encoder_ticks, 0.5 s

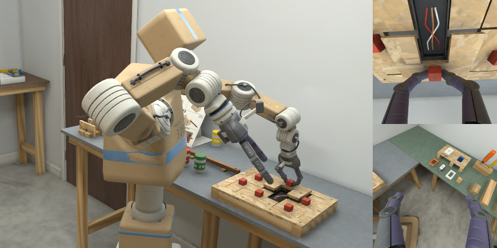R joints 34 114 17 142 -79 17 -122, 322 -434 1280, 68 -7 -73, -4 -100 6, 126, tips 0 -74 146, 0 74 147. L joints 87 3 -113 41 -72 -6 92, 550 253 936, 23 28 -93, -77 63 0, 19, tips 0 18 145, 0 -18 145. Torso joints 596. Base. Camera 160 -1376 1675, -3 95 -31, 100 5 7
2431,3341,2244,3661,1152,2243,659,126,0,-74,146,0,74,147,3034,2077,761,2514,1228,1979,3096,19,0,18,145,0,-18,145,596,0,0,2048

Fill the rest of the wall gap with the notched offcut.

2431,3341,2244,3661,1152,2243,659,126,0,-74,146,0,74,147,3017,2058,750,2463,1239,1997,3077,5,0,-4,134,0,14,129,596,0,0,2048
